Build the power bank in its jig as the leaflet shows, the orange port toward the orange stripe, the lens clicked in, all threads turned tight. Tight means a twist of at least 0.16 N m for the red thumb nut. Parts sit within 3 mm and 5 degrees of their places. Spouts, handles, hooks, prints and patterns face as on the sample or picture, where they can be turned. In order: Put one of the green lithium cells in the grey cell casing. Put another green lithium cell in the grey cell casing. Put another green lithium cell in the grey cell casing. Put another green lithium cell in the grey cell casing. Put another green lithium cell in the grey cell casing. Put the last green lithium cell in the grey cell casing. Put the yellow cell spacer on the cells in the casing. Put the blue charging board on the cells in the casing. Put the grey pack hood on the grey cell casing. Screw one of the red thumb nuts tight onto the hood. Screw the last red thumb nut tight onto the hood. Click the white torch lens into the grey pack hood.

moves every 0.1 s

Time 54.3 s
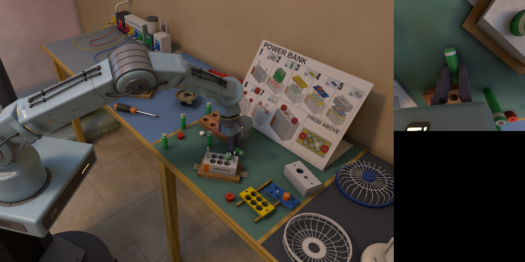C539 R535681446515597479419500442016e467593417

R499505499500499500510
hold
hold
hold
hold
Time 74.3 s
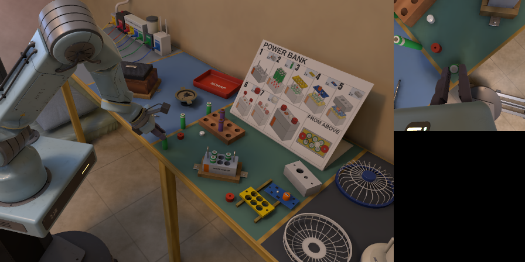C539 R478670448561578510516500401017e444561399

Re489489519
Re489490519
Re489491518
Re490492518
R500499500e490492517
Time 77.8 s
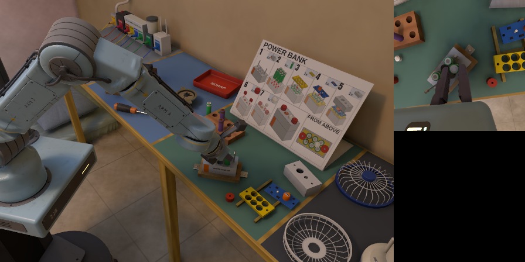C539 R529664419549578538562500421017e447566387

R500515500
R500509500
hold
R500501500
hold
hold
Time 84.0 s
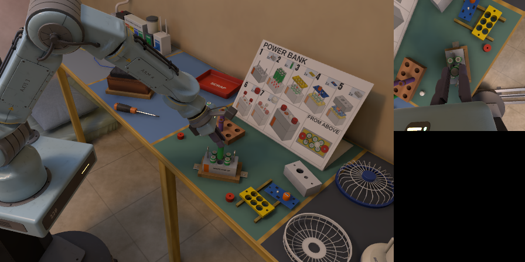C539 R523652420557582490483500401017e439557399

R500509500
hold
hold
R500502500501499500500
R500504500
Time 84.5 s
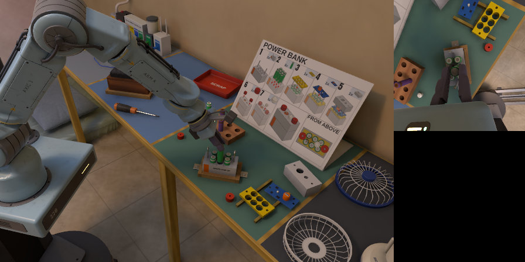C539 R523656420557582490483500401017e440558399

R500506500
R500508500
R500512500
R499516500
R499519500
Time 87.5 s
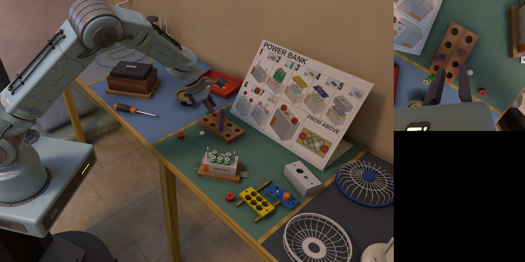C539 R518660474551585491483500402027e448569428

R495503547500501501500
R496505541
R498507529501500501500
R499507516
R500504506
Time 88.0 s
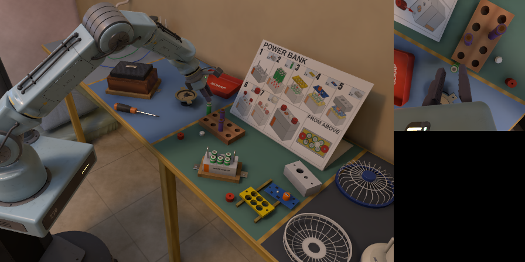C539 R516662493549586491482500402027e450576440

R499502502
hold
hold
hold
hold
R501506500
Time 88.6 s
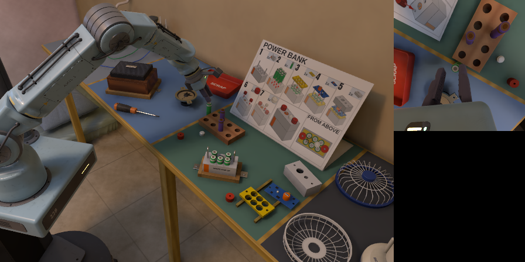C539 R515663493550586491482500402027e450577440

R501512501
R500515501
R500512501500500500494
R500507502
hold
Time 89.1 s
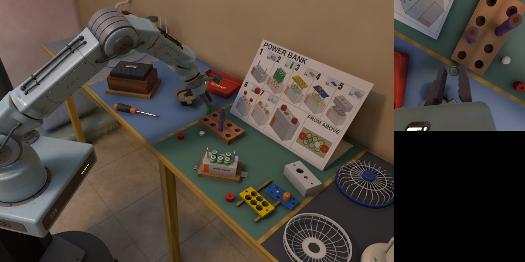C539 R516669494549586491482500402024e452580442

hold
R500500500500500500494
hold
R500499500500500500495
R500492500
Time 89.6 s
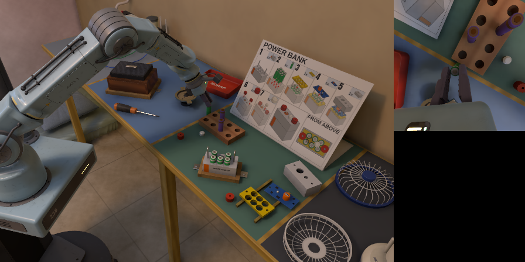C539 R516669494549586491482500402017e452580442

R500483500
R500473499500500500507
R500466496500501501500
R502460486500505501500
R503460473500509501500
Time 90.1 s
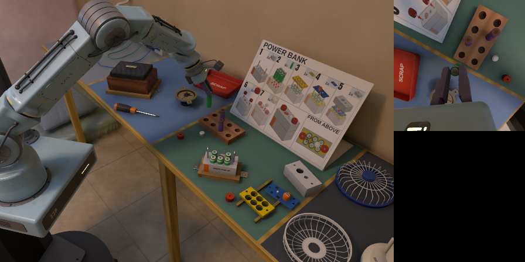C539 R516656493549587491480500402017e448572438

R503470461501513502500
R504480451501516502500
R506490446500517502500e497488474
R505496446500517501500
R505499445500518501500
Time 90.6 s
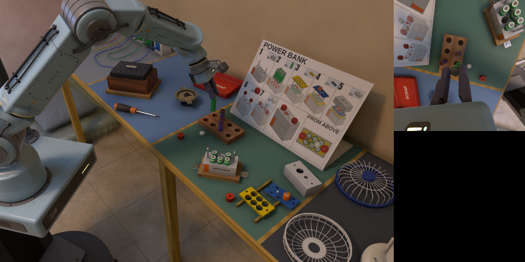C539 R519644466541588478452501412017e444564425

R504500445499518501500
R505501445499518500500
R505503446499517499500
R504506448498517498500
R504509450498516498500
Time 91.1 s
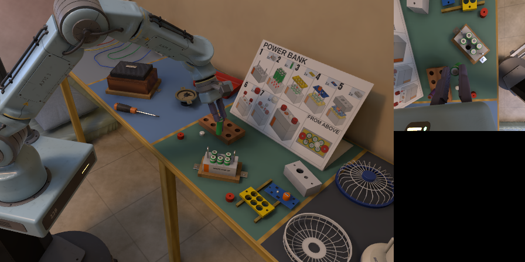C539 R521645439533588466428500430017e444561416

R503515465499511499500
R502520479499506499500
R501520491499503500500
R500516497
R500508500
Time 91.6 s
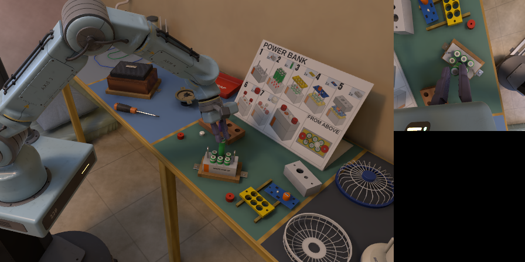C539 R522654425529587459419500442017e447565414

hold
R500500501
hold
hold
R500502500
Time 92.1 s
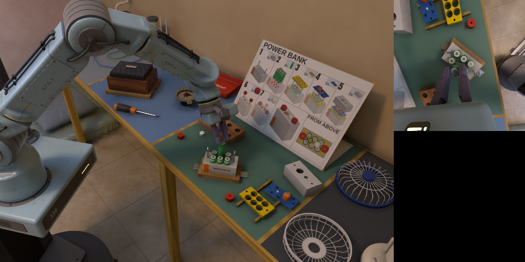C539 R522655425529587459419500442017e448565414

R500504499500500499500
R500506499
R500507500e504504497
R500510501
R500513500
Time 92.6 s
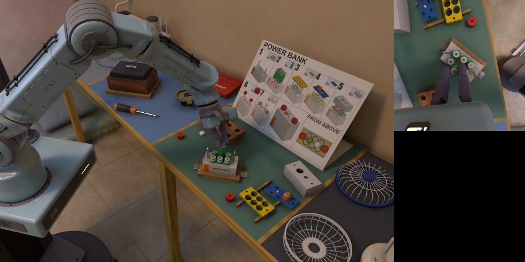C539 R522659425529586459419500442017e449567414

R500517500
R500519500
R500515500
R500509500
R500504500
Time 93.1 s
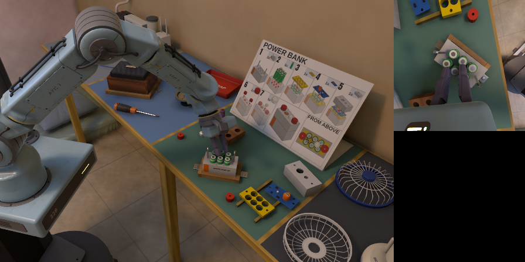C539 R522667425529586459419500442017e452570415

hold
hold
R500500500500500500510
R500500500500500500503
R500499500
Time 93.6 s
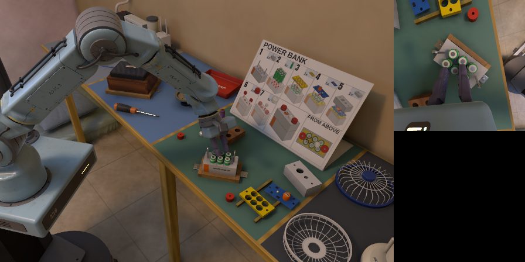C539 R522667425529586459419500442020e453571415

R500498500
R500494500
R500488500
R502480495
R507475485
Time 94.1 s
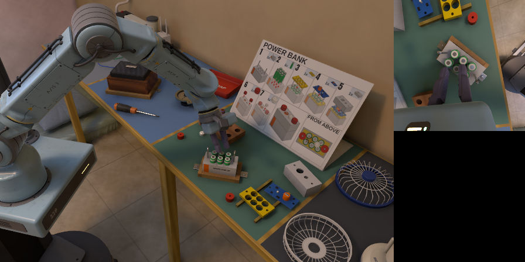C539 R522662425529586459419500442020e450568414

R514476472500500500534
R520485461
R524494454
R525500452500499500500
R524508455
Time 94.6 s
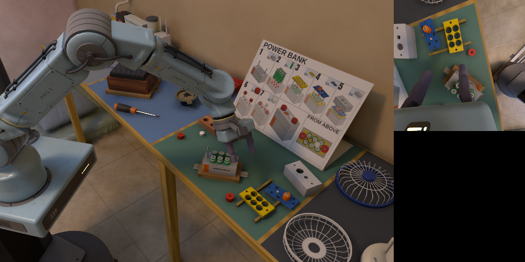C539 R533655404530587460419500441054e451569403

R523517457
R519528464
R512536475
R507536487
R503527495
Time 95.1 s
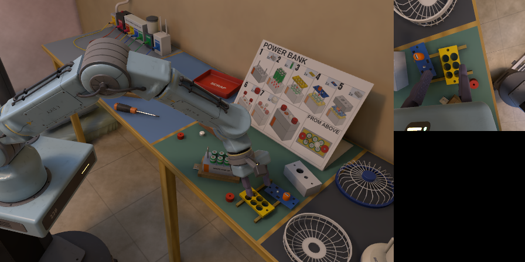C539 R541668388530587460419500441054e460580395

R500515500
hold
R500502500
Re500501496
hold
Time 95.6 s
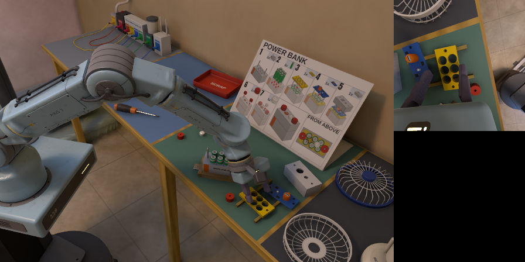C539 R542674387530586459419500441054e461583395

hold
hold
R500506501
R501512501
R501514501500499500500
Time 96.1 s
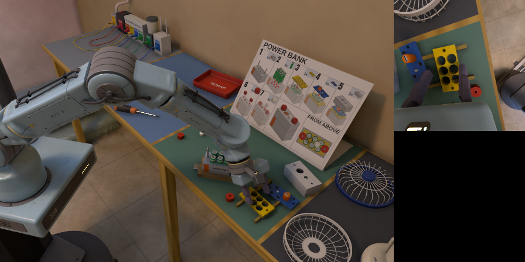C539 R542677387530586460419500441054e462584394

R501512500500499500495
R500508500
R501503501
hold
hold
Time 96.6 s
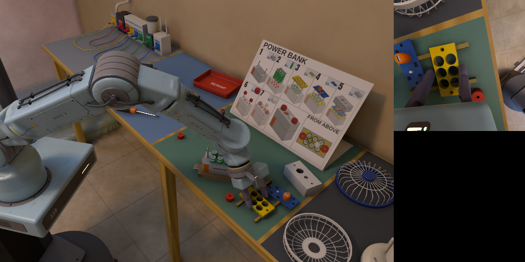C539 R542680388530586460420500440049e463586395

R500500500500500500494
hold
R500498500500500500496
R500492500
R500482500
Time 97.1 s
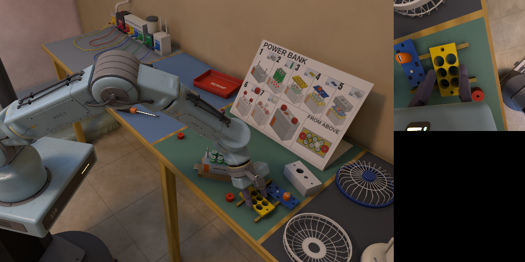C539 R542679388530586460420500440045e463585395

R499470501500499500500
R497461504500497501500
R492457512501493501500
R488459520501488501500
R485470525501484502500
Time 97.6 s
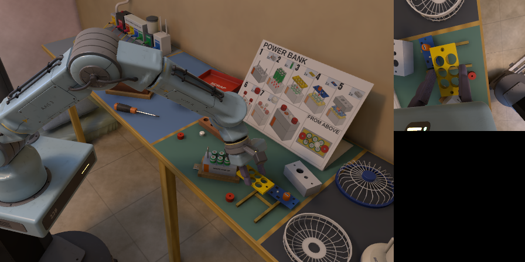C539 R539659393533587464427500432045e454572394

R483482526501482502500
R483492526501482501500
R482496528501481500500
R482500528501482500500
R483502527500482499500
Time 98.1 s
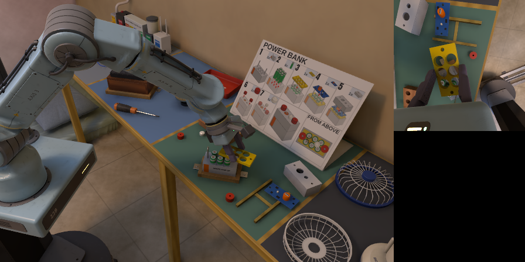C539 R530654407542588478454500411045e445563394

R483503527500482499500e490491500
R483504525500483499500e492493500
R488507518500488498500e496496502
R493510512500493499500e500500504
R498507505500497500500
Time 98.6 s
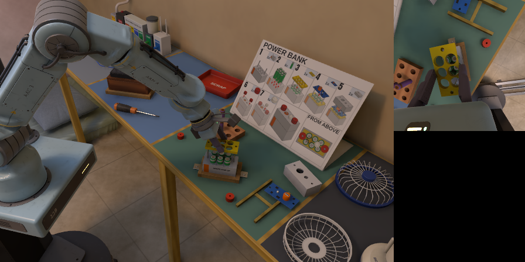C539 R523657419549586489479500402045e442560396

hold
hold
hold
R500503499
R499505499
R499507500
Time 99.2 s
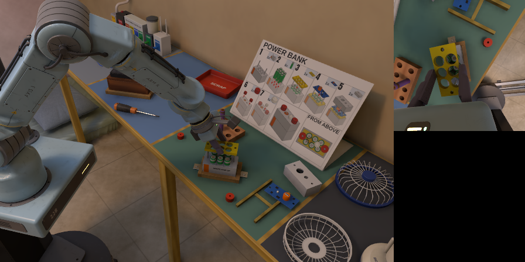C539 R522658419549587490479500402045e442560396

R500508501
R500512500
R500515500
R500513500
R500511500
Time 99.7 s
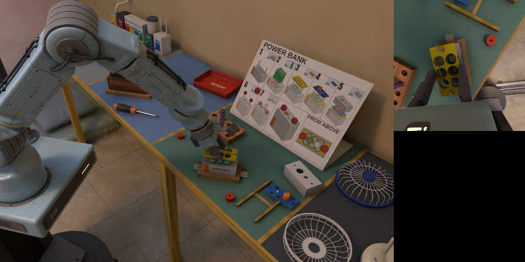C539 R522665419549586490479500402045e445563398

R500510499
R500510500
R500509500
R500508500
R500505500
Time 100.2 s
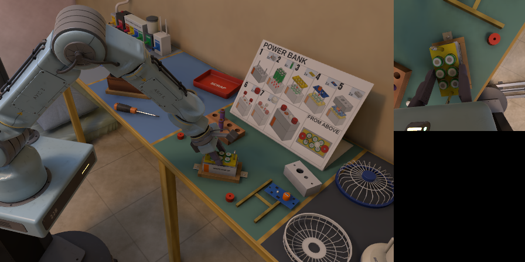C539 R522670419549586490479500402045e448565399

hold
hold
R500500500500500500510
R500500500500500500505
hold
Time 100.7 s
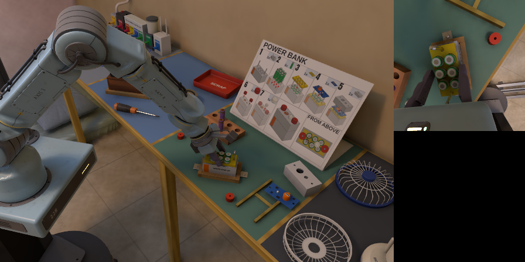C539 R522670419549586490479500402050e448565399

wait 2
R500499499
R500494499
R500487499
R503483498500501500500
R509482494502504502500
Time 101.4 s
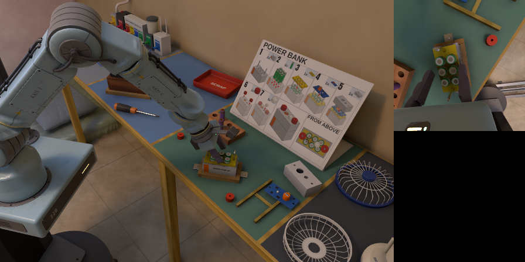C539 R523665418549586490479500402050e446563398

R519486488504508505500
R528492482505512507500
R533497480505514508500
R533499480506515508500
R533501479505515508500
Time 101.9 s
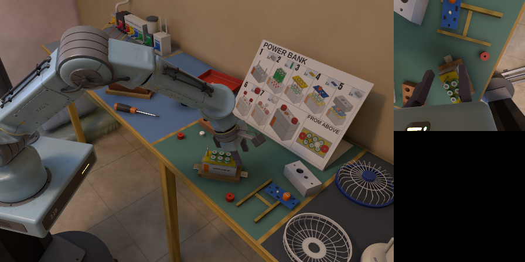C539 R535661410537592488460504408050e453573389

R534503478504515508500
R533506480504515508500
R529508483503514507500
R527511484502512506500
R524520485501511505500
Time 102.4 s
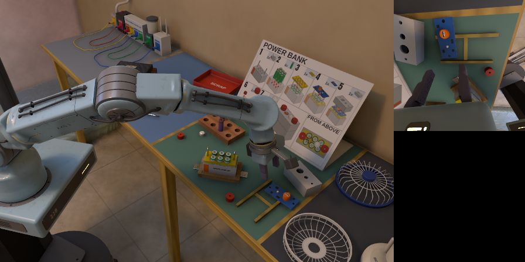C539 R554665399518598488435503424050e467594390

R520529487501509504500
R513527493500506502500
R505519497500503501500
R501509499
hold
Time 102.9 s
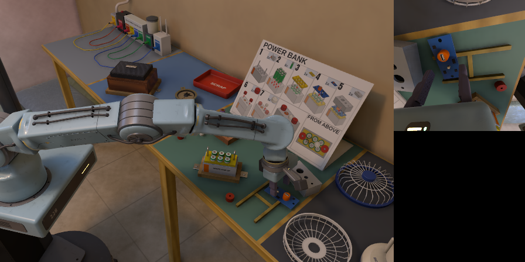C539 R559676395512599488427500431050e473611394

hold
hold
R501506501
R501512501500499500500
R500515501
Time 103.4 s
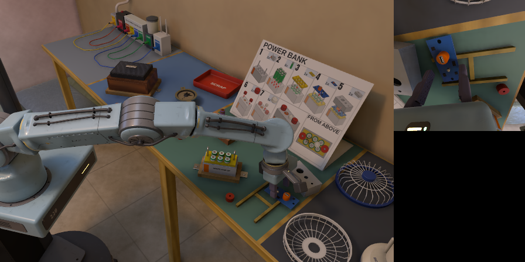C539 R559679395512598488428500431050e473613394

R500512500500500500496
R501507501
R502503501500500500493
R501500501
R500498500500500500496
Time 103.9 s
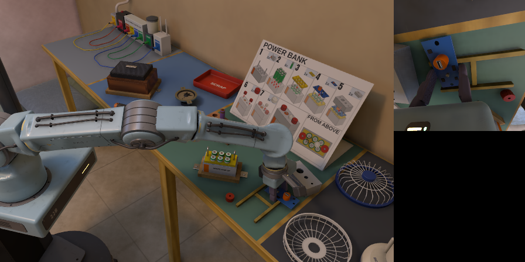C539 R560683396512599488428500431043e474615394

R500491500
R499482500
R498471502501504500500
R496462504501509500500
R491459509503521500500
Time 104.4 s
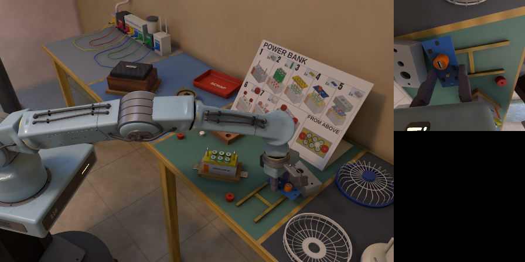C539 R559671397511599488424501436042e473609395

R485463515505532500500
R482473518505538500500e491473502
R481482519505540501500
R481490518505541502500
R481494519504542502500
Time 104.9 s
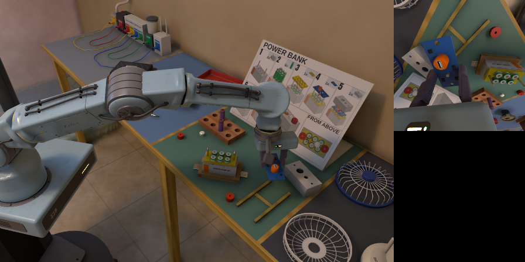C539 R550657406503600492400503500042e468595397

R480496519503542502500
R480497519502542502500
R481499519501541503500
R482500519501541504500
R481500519500542504500
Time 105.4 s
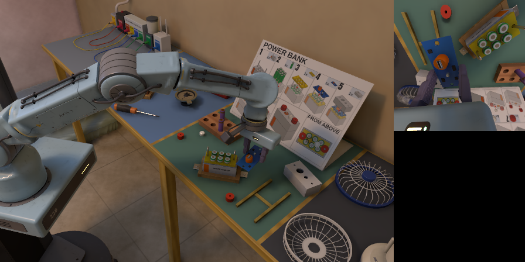C539 R540656415495600497423498564042e464587402

R481501519499542504500
R481501519499541504500
R481502518498541505500
R483503517497538505500
R486505515497533504500
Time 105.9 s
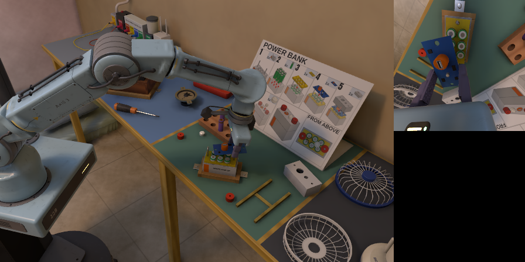C539 R529657426485599502497497600042e461581408

R490506510498523503500
R494507506499513502500
R498506503500505501500
hold
hold
